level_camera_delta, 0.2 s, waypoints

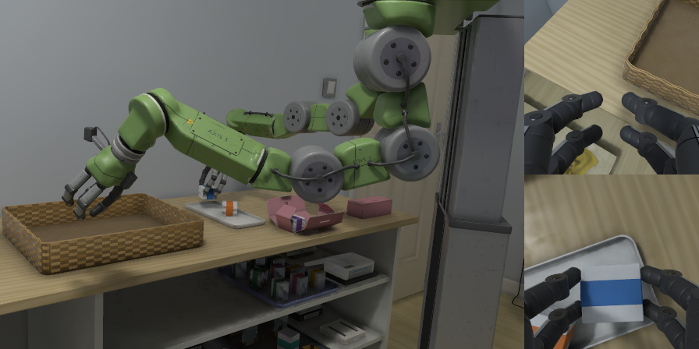R -161 370 1704, -35 93 -13, -36 -1 93, 53, tips 18 -35 146, 18 34 146, -18 35 146, -18 -34 146. L -335 258 961, -59 77 25, 40 0 92, 17, tips 18 17 147, 18 -16 147, -18 -16 147, -18 17 146. Base. Camera 1242, 1 18 98, 100 -6 0

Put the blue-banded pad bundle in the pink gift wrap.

R528454499500497500496t500502500i500498500m500497500r500504500 L500500500500500500500t500500500i500500500m500500500r500500500 B500500500
